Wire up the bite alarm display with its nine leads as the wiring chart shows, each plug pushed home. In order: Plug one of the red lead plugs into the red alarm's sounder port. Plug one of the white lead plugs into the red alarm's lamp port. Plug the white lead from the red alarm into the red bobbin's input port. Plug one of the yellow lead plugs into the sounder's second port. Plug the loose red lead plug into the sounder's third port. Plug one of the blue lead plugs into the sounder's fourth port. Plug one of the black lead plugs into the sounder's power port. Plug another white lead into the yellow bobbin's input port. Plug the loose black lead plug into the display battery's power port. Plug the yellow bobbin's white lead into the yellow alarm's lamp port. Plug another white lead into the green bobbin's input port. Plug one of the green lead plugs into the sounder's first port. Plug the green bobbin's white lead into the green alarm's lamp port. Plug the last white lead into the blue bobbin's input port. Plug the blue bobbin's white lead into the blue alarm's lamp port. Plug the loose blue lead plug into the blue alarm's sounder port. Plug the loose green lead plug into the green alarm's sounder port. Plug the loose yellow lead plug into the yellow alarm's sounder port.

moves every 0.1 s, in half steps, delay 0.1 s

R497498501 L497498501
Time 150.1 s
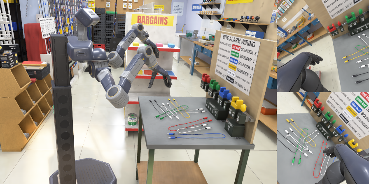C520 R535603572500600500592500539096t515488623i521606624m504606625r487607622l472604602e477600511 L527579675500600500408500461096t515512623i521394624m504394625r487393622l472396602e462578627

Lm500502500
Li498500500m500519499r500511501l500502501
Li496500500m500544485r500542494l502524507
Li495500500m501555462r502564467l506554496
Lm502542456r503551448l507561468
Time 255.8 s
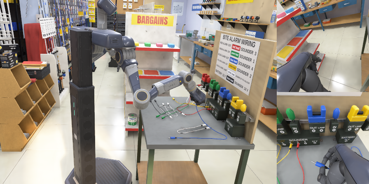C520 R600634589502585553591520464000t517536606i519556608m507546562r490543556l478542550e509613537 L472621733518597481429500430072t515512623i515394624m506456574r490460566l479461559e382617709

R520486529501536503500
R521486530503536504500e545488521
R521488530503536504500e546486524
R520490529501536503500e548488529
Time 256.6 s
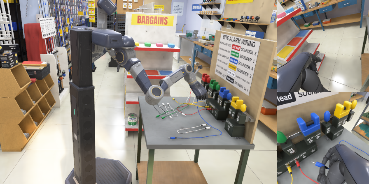C520 R611631602527584547557525422000t518536606i519556608m507546562r490543556l478542550e527610550 L472621733518597482429500430072t515512623i515394624m506456574r490460566l479461559e382617709

R523560522504536502500
R524568520504536502500e523508546
R526570519502534501500t502510495m500500501
R526566519502534501500t502513493i502488492
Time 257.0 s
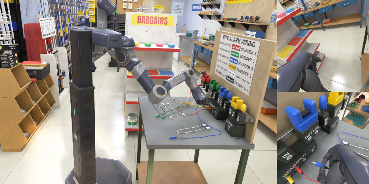C520 R618644607538583541533529410000t518536606i519556608m507546562r490543556l478542550e532613560 L472621733518597481429500430072t515512623i515394624m506456574r490460566l479461559e382617709

R520562518503532499500t502514492i503486491
R517552515503526499500t502516490i502484489
R511536510503520499500t503518489i500483488
R506520505502512501500t504520487i503481486
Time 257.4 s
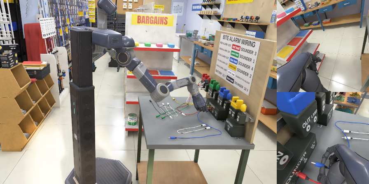C520 R624658610546583532511530405000t517536606i520556608m507546563r490543556l478542550e536614571 L472621733518597481429500430072t515512623i515394624m506456574r490460566l479461559e382617709

R502510501500506500500t503518489i504483488
Rt503514493i503487492m500500499
Rt502509496i502491495r500501499
hold
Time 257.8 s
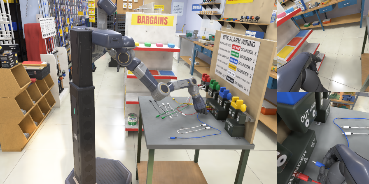C520 R625661611549582529506530405000t518536606i518556608m507546563r490543556l478542550e537613574 L472621733518597481429500430072t515512623i515394624m506456574r490460566l479461559e382617709

R498498499502500501500t502509495
R500498500503498504500r500500501
R503498499506496505500
R504498500510496507500e509488495
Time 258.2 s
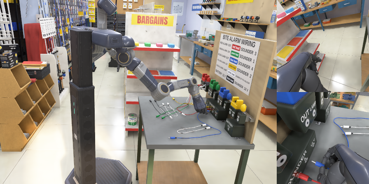C520 R625661611547583530506532405000t518536606i519556609m507546562r490544555l478542550e538613574 L472621733518597481429500430072t515512623i515394624m506456574r490460566l479461559e382617709

R505498498513496510500
R505498498512494512500
R507498499512492512500
R507496499511494510500
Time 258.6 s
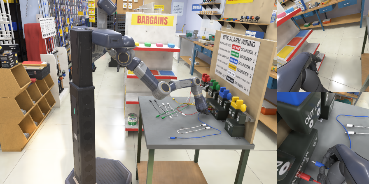C520 R626661611540583539506540409000t518536606i519556609m507546562r490544556l478542550e539611573 L472621733518597481429500430072t515512623i515394624m506456574r490460566l479461559e382617709

R506498501508496506500
R506498501
R507498499
R507498499
